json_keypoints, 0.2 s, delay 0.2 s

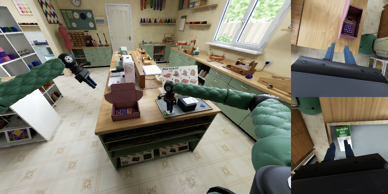R 669 -362 44, -24 -4 -97, 96 14 -24, 28. L 842 191 262, -6 -50 -87, -100 5 3, 30. Base. Head -14 36. Camera 149 -22 620, 78 -20 -60, -24 -97 0
{"right": {"points": [697.8, -357.2, 160.4, 646.3, -365.5, 49.7, 692.5, -358.7, 38.2]}, "left": {"points": [848.8, 250.5, 365.7, 817.1, 192.2, 262.6, 867.1, 189.5, 260.9]}, "base": [0.0, 0.0, 0.000], "head": [-0.245, 0.630]}

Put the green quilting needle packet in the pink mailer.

{"right": {"points": [680.1, -360.8, 164.4, 643.4, -366.4, 44.4, 716.8, -355.5, 44.4]}, "left": {"points": [848.8, 250.1, 365.7, 817.1, 191.9, 262.6, 867.1, 189.3, 260.9]}, "base": [0.1, 0.0, 0.001], "head": [-0.246, 0.627]}
